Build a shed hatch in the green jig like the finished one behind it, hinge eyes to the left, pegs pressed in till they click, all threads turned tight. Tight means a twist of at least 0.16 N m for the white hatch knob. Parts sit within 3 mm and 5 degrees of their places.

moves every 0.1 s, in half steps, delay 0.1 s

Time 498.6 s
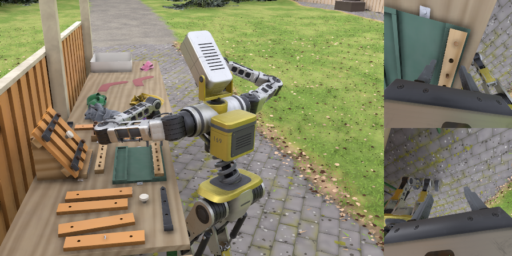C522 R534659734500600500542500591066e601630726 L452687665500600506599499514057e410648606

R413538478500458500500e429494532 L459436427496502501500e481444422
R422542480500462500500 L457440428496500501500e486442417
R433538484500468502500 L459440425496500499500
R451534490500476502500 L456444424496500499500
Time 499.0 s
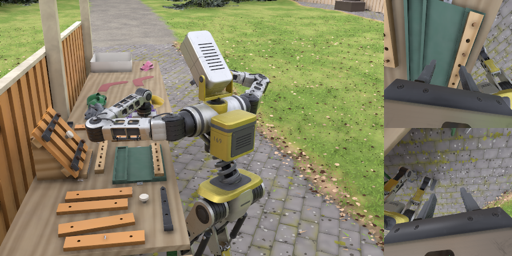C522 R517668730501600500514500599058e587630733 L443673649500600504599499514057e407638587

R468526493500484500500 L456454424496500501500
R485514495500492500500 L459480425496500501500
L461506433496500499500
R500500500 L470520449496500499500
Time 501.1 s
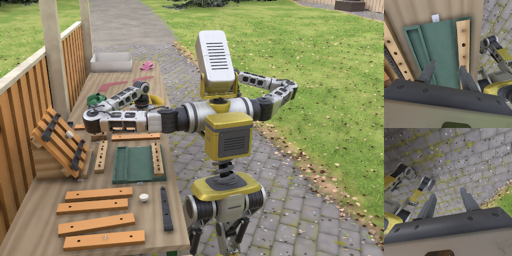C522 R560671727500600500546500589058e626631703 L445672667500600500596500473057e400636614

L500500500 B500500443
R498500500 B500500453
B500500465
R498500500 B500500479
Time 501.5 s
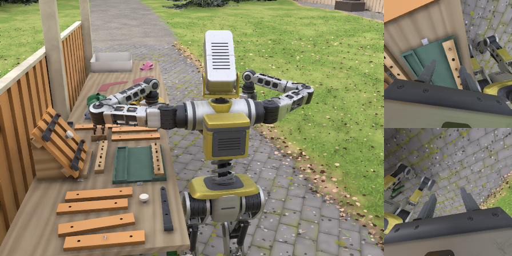C522 R576671721500600500559500581058e638631688 L453672680500600500591500459057e401636634

R498500500 B501500492
L498500498 B507500499
R498500500 B519500501
B533500500
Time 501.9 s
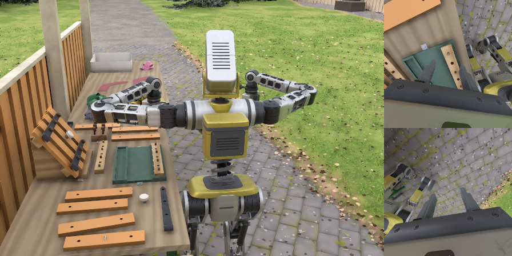C522 R577671724500600500560500580058e638631690 L453671684500600500590500457057e401636639

B545500500
B554500500
B559500500
R500502502 B560500500
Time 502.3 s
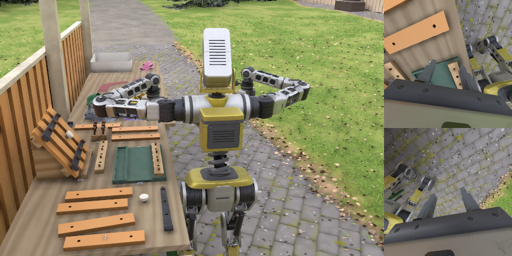C522 R573671747500600500560500580058e635631713 L450671707500600500590500457057e398636661

B557500500
B552500500
B543500500
B532500501
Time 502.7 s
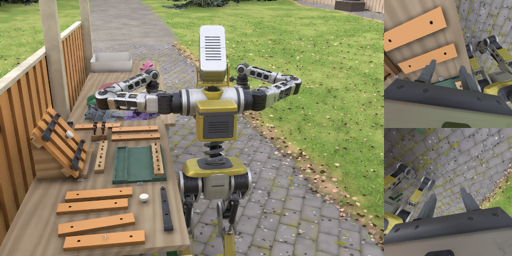C522 R570672768500600500560500580058e633631731 L447672728500600500591500457057e395636680

B519500501
hold
B499500504
B498500511
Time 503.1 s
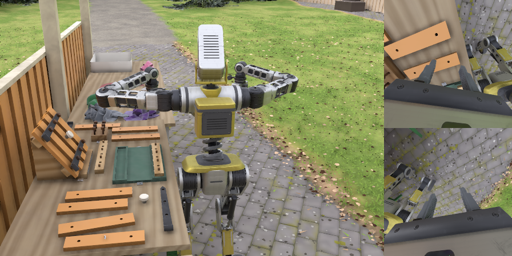C522 R569672775500600500560500580058e631631741 L446671734500600500591500458057e394636688

B500500518
B501500524
R498500500 B501500531
L500500498 B500500537
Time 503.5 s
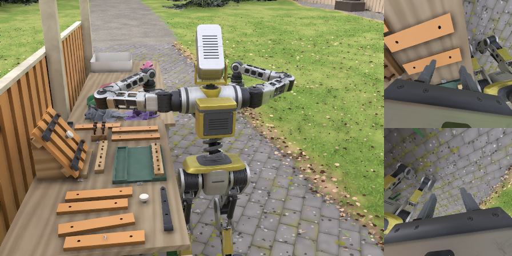C522 R563672777500600500555500584058e628631746 L442672729500600500593500463057e393636682

B500500543
B500500549
B500500555
R498500500 B500500559
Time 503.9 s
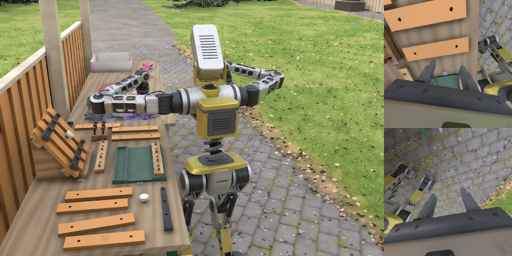C522 R547672782500600500542500591058e616631759 L435672717500600500597500477057e392636665

B500500563
B500500568
L500500498 B500500572
B500500575
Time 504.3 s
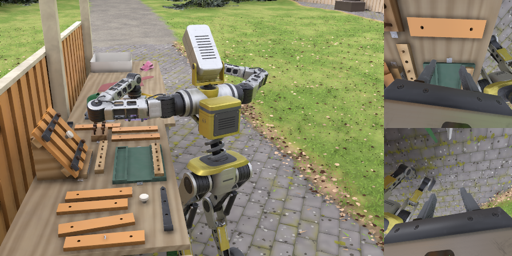C522 R520672784500600500520500598058e591631780 L426672695500600500600500500057e398636632

B500500577
B500500579
B500500581
B500500582
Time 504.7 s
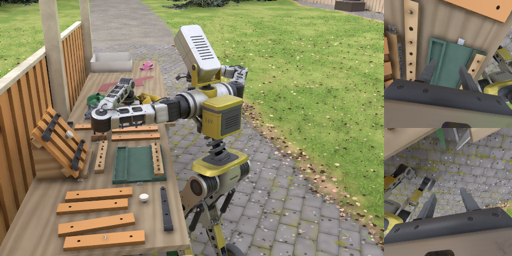C522 R496672781500600500499500600058e570631790 L423672674500600500598500521057e407636609

B500500582
B500500582
B500500581
B500500580
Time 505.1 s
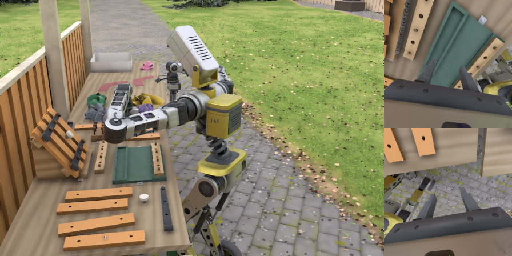C522 R466672768500600500471500596058e529631798 L426672645500600500588500548057e432636576

B500500579
B500500576
B500500573
B500500570
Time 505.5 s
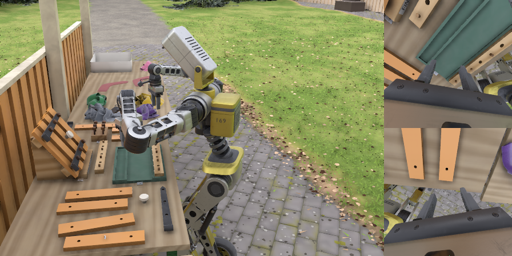C522 R444672752500600500449500586058e499631796 L434672623500600500574500567057e457636557

B500500566
B500500561
B500500557
B500500552
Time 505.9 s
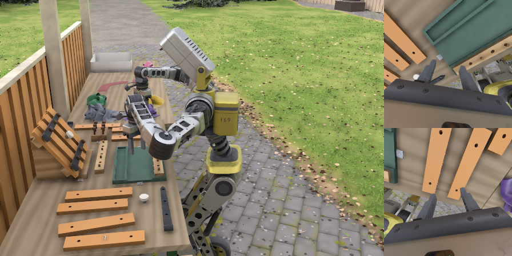C522 R431672737500600500435500576058e480631791 L444672608500600500561500579057e474636548

B500500546
B500500540
R500500502 L498500500 B500500534
B500500528
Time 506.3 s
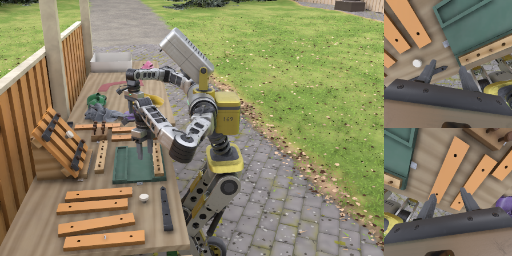C522 R422672722500600500424500565058e460631782 L454672597500600500549500587057e496636541

B500500522
L500500502 B500500515
R500500502 B500500508
hold
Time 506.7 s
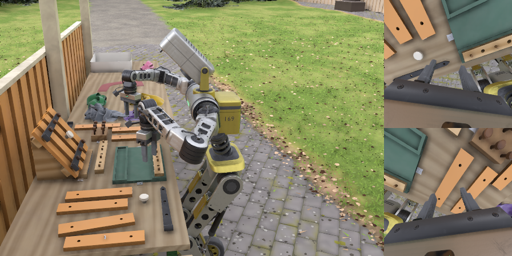C522 R420671717500600500421500562058e455631779 L457672594500600500544500590057e501636540

hold
hold
hold
R489500480500492500500
R476500456500482500500
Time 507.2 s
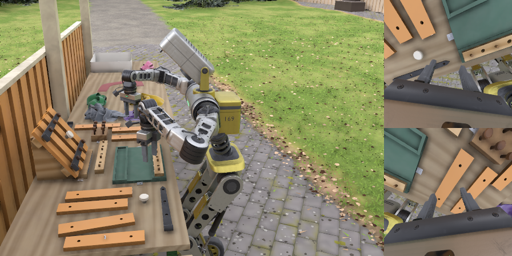C522 R419671717500600500421500561058e453631777 L457672594500600500544500590057e502636540

R464504430500470500500
R456510411500464500500
R453518406500462500500
R451526406500460500500
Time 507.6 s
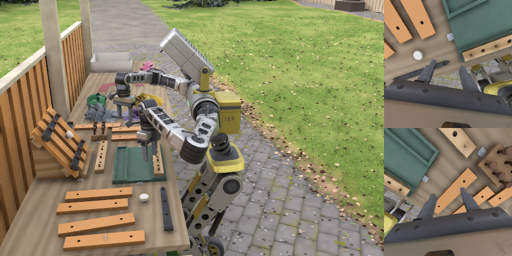C522 R411673701500600500409500541058e441631762 L457672594500600500544500590057e502636540

R451532408498462500500e459504415
R453538410498464502500
R454542414500464502500
R457548415500464502500
